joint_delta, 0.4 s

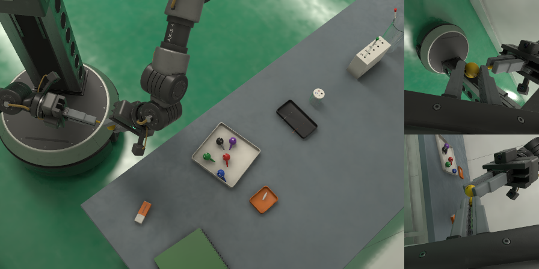R joints 42 -12 -70 85 -16 -18 133, 416 347 146, 17 98 -11, 6 10 99, 5. L joints -41 121 9 104 -26 51 -53, 423 404 145, -11 -65 -75, -13 -74 66, 22. Torso joints 738. Camera 928 605 1246, -42 3 -91, -7 100 7

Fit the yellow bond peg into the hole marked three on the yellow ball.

R500495499491502504497495 L505537435500594511024478 T501
